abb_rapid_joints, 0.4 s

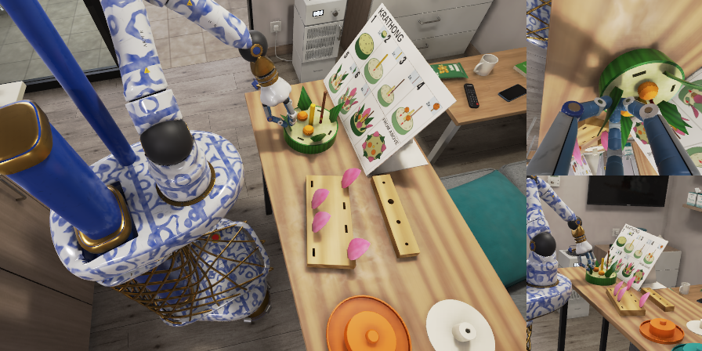R joints -86 39 -74 135 31 28 9, 408 45 75, 24 -33 -91, 91 -24 33, 2, tips 0 -12 146, 5 5 146, -6 5 145. Torso joints 571. Base. Camera 55 -512 795, 23 49 -84, 88 -48 -4
MoveAbsJ [-86.5,38.8,-74.2,135.2,31.3,27.9,9.2], vmax, fine, tool0;
g_MoveTo 2.0;
Set_thumb [0.0,-12.2,146.1];
Set_index [5.5,4.9,145.9];
Set_middle [-6.1,4.5,145.4];
Set_torso [570.8];
Set_base [0.0,0.0,0.0];

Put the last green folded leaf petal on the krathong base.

MoveAbsJ [-86.8,38.6,-74.7,135.2,31.1,28.2,9.3], vmax, fine, tool0;
g_MoveTo 4.6;
Set_thumb [0.0,-13.3,146.2];
Set_index [6.7,6.1,146.1];
Set_middle [-7.4,5.7,145.6];
Set_base [0.1,0.0,0.0];
